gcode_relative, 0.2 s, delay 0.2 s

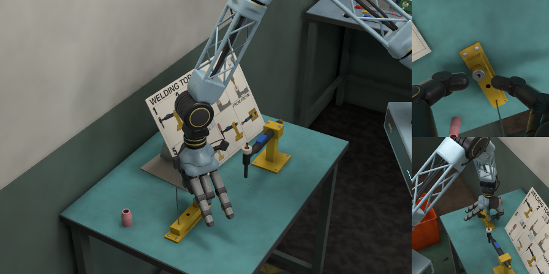R 675 -37 63, -2 4 -100, -50 87 4, 31, tips 0 -28 158, 30 125 157, 0 26 160, -30 125 157. Camera 631 1297 1196, 1 -82 -57, -100 -1 0

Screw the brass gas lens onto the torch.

G91 G1 X0.4 Y-0.2 Z-6.8
